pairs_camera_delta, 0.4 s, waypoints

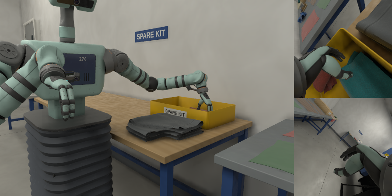R -198 44 533, 17 98 -10, 51 -18 -84, 37, tips 13 14 104, 17 64 105, 3 64 105. L 319 87 1221, -18 91 38, -63 -41 66, 46, tips 13 -10 105, 18 -69 105, 3 -69 105. Base. Camera 349, 0 -99 -16

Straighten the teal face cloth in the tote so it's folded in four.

R: position x=+0 y=+0 z=+0 grip=+1 thumb thumb_x=+0 thumb_y=+0 thumb_z=+0 index index_x=+0 index_y=+0 index_z=+0 middle middle_x=+0 middle_y=+1 middle_z=+0 | L: position x=-2 y=+45 z=-6 rotation rx=-1.0 ry=+0.0 rz=-0.7 grip=+3 thumb thumb_x=+0 thumb_y=+2 thumb_z=+0 index index_x=+0 index_y=-2 index_z=+0 middle middle_x=+0 middle_y=+0 middle_z=+0 | base forward=+0 left=+0 turn_left=+0.0
